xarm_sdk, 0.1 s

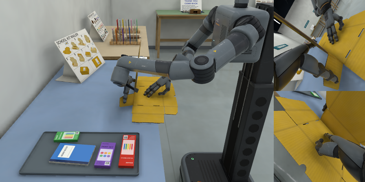R 399 3 845, -9 -2 -100, 97 22 -9, 53, tips 44 82 85, 33 144 95, 6 159 94, -22 146 95. L 623 108 919, 22 -35 -91, 34 90 -26, 96, tips 43 10 121, 33 -139 101, 6 -153 102, -22 -144 97. Base. Camera 547 1212 1470, 1 -90 -44, -100 -1 0
right.set_servo_cartesian([398.6, 2.9, 844.9, -174.6, 0.1, 102.6])
right.set_gripper_position(466)
right.move_thumb(44.5, 82.3, 84.8)
right.move_index(33.5, 144.1, 95.0)
right.move_middle(5.6, 158.7, 93.8)
right.move_ring(-22.1, 146.0, 94.6)
left.set_servo_cartesian([623.3, 107.9, 919.3, -164.1, 18.7, 164.4])
left.set_gripper_position(850)
left.move_thumb(43.2, 9.5, 121.4)
left.move_index(32.9, -139.4, 100.5)
left.move_middle(5.6, -152.8, 101.9)
left.move_ring(-21.9, -144.0, 96.6)
base.move(0.0, 0.0, 0.0)

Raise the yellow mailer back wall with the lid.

right.set_servo_cartesian([393.1, 0.3, 831.3, -169.4, 0.1, 103.1])
right.set_gripper_position(331)
right.move_thumb(44.0, 82.4, 85.6)
right.move_index(32.4, 138.5, 101.1)
right.move_middle(5.6, 149.8, 104.9)
right.move_ring(-21.1, 138.8, 102.8)
left.set_servo_cartesian([625.4, 87.1, 919.9, -163.8, 22.4, 162.9])
left.move_thumb(42.7, 8.3, 122.3)
left.move_index(33.0, -141.3, 97.6)
left.move_middle(5.6, -152.3, 101.9)
left.move_ring(-21.4, -144.0, 96.6)
